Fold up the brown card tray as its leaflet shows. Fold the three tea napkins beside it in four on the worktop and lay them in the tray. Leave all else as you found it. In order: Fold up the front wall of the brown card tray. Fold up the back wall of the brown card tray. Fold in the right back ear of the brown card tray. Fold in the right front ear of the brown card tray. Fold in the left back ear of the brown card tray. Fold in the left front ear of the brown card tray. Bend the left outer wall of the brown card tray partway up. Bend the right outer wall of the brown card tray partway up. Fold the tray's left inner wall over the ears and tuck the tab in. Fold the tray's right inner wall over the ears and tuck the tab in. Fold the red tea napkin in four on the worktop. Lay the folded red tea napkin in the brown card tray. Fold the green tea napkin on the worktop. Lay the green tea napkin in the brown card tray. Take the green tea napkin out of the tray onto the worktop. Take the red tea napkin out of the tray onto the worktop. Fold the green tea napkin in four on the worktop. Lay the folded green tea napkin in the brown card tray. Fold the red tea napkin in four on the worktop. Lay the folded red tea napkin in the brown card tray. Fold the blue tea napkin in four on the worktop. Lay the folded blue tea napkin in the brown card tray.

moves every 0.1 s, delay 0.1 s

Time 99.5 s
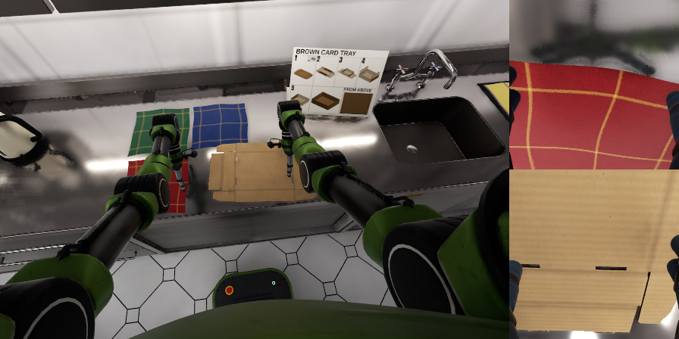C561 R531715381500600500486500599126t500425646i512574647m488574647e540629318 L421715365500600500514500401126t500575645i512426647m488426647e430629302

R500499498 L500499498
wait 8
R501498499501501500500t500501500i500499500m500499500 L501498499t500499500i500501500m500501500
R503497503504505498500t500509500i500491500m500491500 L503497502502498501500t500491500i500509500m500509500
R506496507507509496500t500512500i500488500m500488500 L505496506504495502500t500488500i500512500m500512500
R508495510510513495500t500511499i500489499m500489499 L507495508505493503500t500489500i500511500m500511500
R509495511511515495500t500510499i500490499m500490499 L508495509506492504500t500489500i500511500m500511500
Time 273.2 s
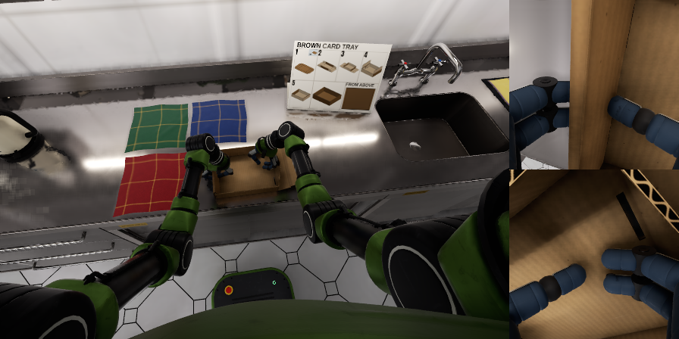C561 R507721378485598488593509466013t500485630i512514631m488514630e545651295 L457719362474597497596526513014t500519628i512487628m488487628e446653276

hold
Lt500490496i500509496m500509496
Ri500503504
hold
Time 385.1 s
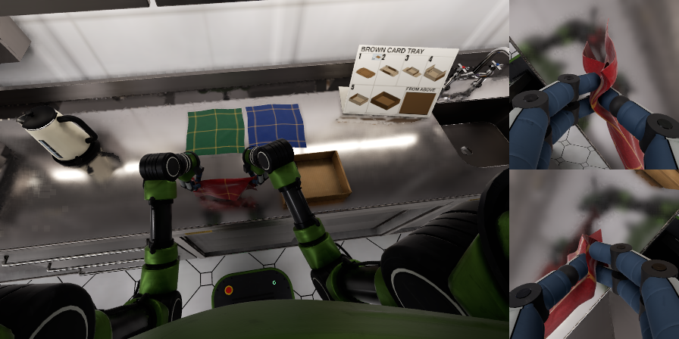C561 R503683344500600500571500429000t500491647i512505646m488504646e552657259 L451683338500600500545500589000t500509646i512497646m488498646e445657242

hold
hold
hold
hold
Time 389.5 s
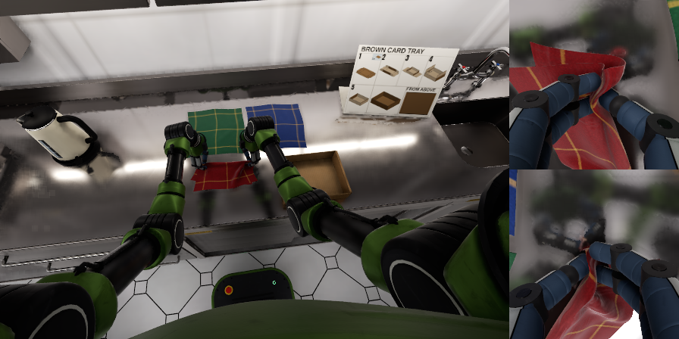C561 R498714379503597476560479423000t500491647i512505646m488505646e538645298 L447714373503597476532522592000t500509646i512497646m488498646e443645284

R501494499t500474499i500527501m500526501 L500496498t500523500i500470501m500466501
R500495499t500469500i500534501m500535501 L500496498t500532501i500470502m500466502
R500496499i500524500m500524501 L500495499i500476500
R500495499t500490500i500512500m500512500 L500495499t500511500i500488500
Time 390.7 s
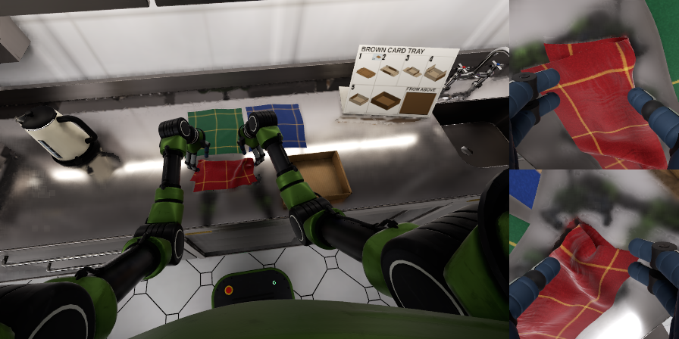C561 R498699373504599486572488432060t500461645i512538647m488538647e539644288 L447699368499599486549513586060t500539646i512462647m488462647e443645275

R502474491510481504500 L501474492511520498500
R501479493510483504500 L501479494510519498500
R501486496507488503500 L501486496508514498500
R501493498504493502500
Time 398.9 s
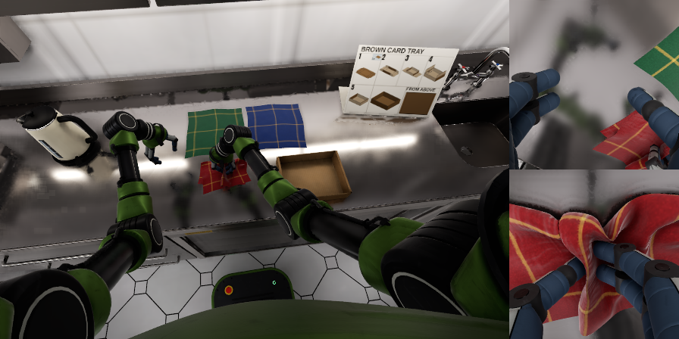C561 R471716369502600500599498512001t500490646i512508647m488508647e530644297 L414694376500600500573500569060t500539646i512462647m488462647e430645282

R502504498
Rm500476487
hold
hold
hold
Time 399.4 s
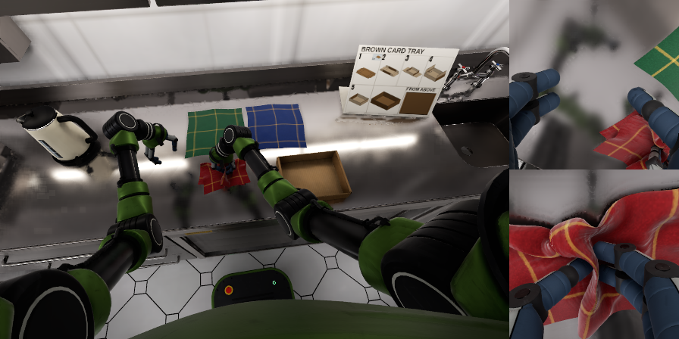C561 R471716369502600501599498512000t500492646i512507647m488508647e530644297 L414694375500600500573500569060t500539646i512462647m488462647e430645282

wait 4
R502500498
R502497497499500500500
R502492497
R501486498
R501480498
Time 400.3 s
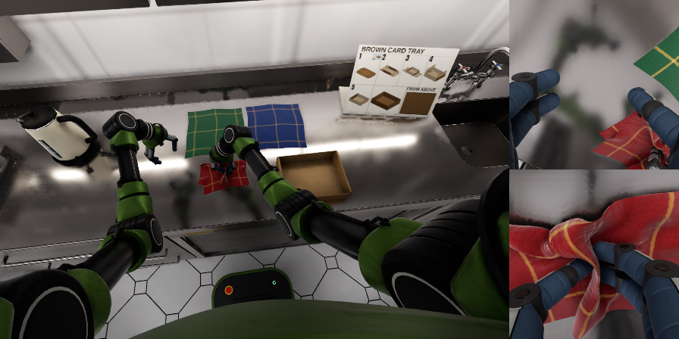C561 R471715368502600500599498512000t500492645i512507647m488508647e531644296 L414694375500600499573500569060t500539646i512462647m488462647e430645282

R500477498
R500473497500499501500
R500470498
R499468498
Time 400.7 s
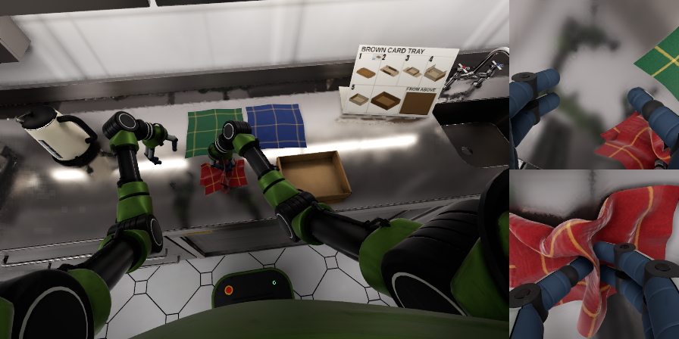C561 R471708368501600500599499513000t500492645i512507647m488508647e531645295 L414694375500600499573500569060t500539646i512462647m488462647e430645282

R499466498
R498466497
R498466497500499500500
R497467497
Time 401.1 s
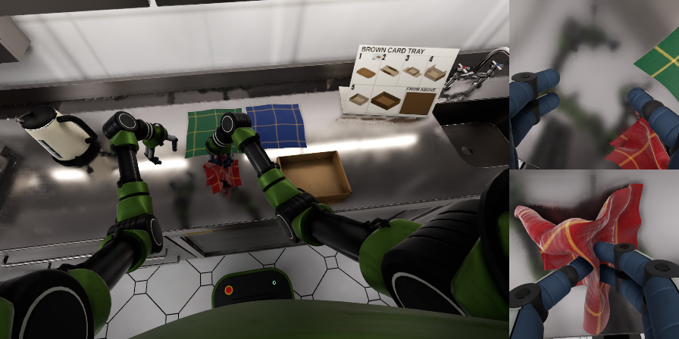C561 R470698367501600500599499513000t500492645i512507647m488508647e531645295 L414694375500600499573500569060t500539646i512462647m488462647e430645282

R497468497500499501500
R497471497
R497475497
R498481498
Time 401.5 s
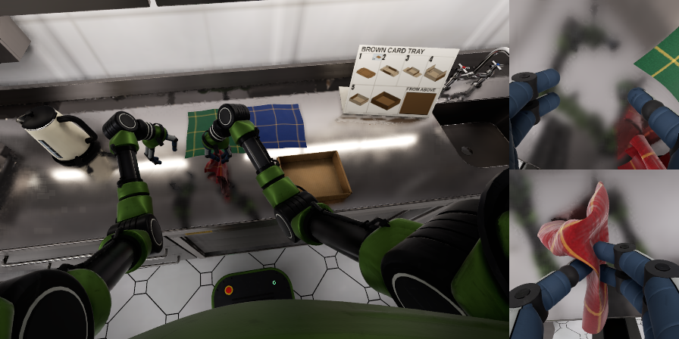C561 R469688367500600500599500514000t500492645i512507647m488508647e531644295 L414694375500600499573500569060t500539646i512462647m488462647e430645282

R499486498
hold
R500495498
hold
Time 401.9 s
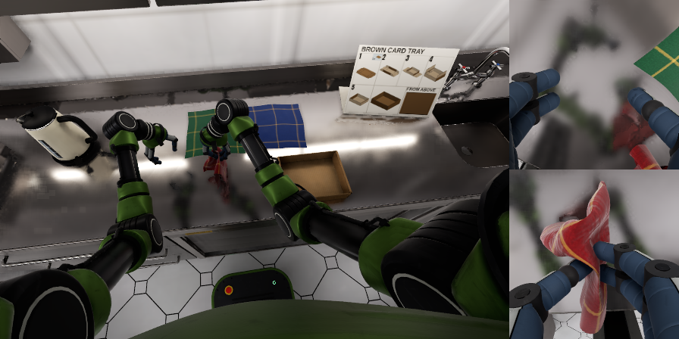C561 R468684367500600500599500514000t500492645i512507647m488508647e530644296 L414694375500600499573500569060t500539646i512462647m488462647e430645282

hold
hold
hold
hold
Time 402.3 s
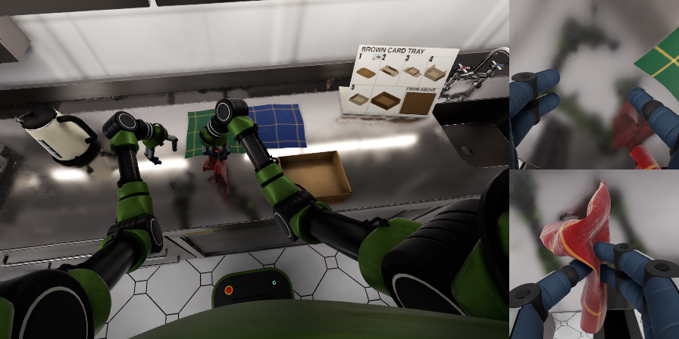C561 R468684366500600500599500514000t500492645i512507647m488508647e530644296 L414694375500600499573500569060t500539646i512462647m488462647e430645282

hold
hold
hold
hold
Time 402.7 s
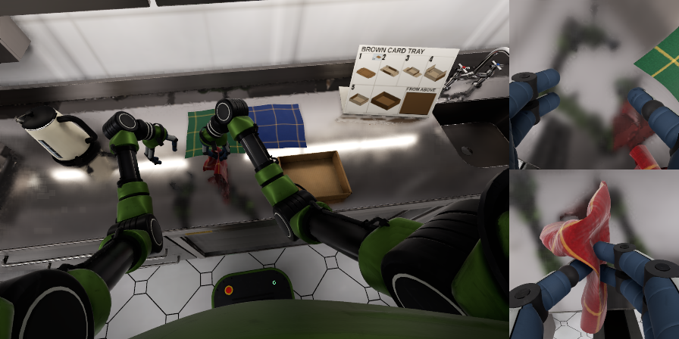C561 R468684366500600500599500514000t500492645i512507647m488508647e530644296 L414694375500600499573500569060t500539646i512462647m488462647e430645282

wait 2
R502500499
R504503499
R506507500500499501500
R509511500
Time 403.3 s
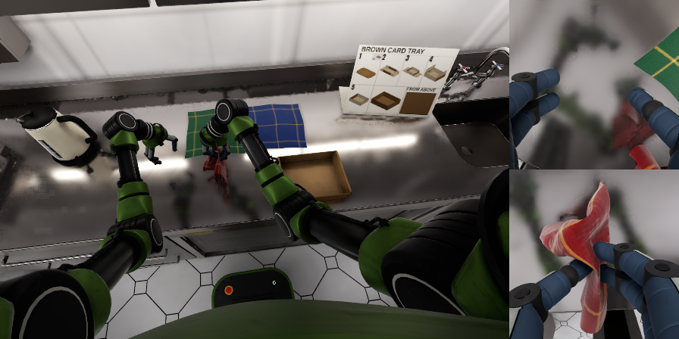C561 R468684366500600500599500514000t500492645i512507647m488508647e530644296 L414694375500600499573500569060t500539646i512462647m488462647e430645282

R510513500
R512514500500500501500
R513514500500500502500
R514514500
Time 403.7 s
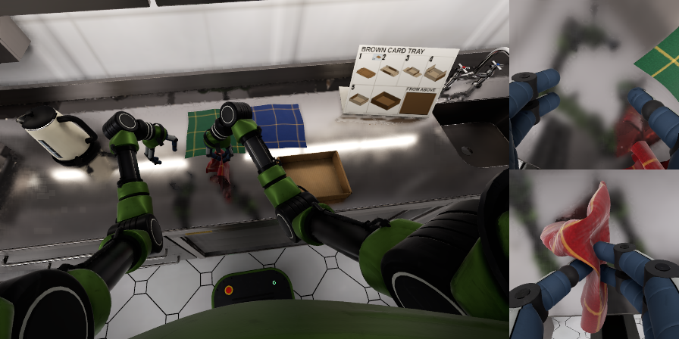C561 R471687367499600499599501515000t500492645i512507647m488508647e532645295 L414694375500600499573500569060t500539646i512462647m488462647e430645282

R516514500500500502500
R518515500500500502500
R520515501500500502500
R521516501500500502500
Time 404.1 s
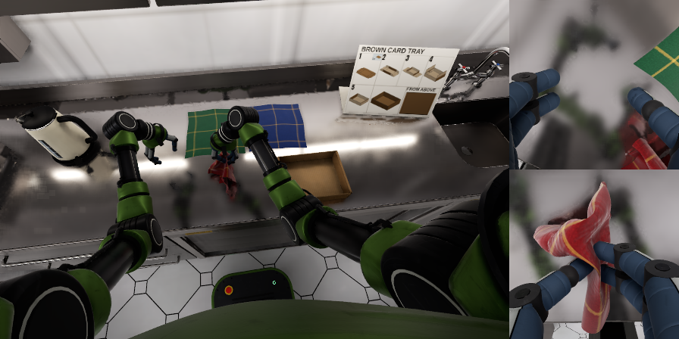C561 R475692367497600499599503515000t500492645i512507647m488508647e534646293 L414694375500600500573500569060t500539646i512462647m488462647e430645282

R522518501500500503500
R523519501
R524519501500500503500
R524519501500500503500
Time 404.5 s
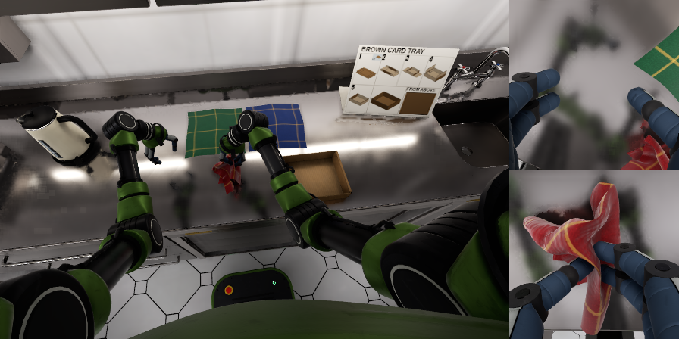C561 R482698368495600499599505515000t500492645i512507647m488508647e538648292 L414694375500600499573500569060t500539646i512462647m488462647e430645282

R525519501
R524519501500500503500
R524518501
R523518500499500503500
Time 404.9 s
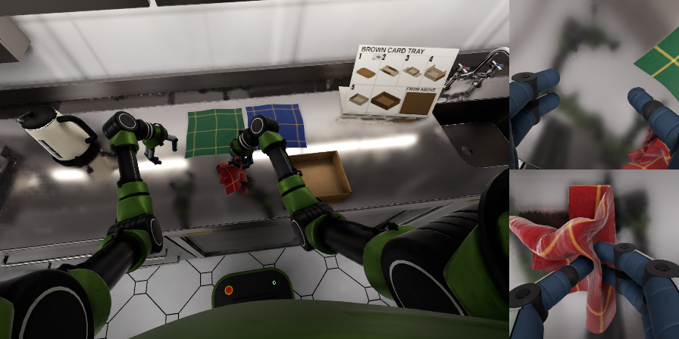C561 R489704368492600499599508515000t500492645i512507647m488508647e541649290 L414694375500600500573500569060t500539646i512462647m488462647e430645282

R522516501
R520515500499500502500
R518513501500500502500
R516511500
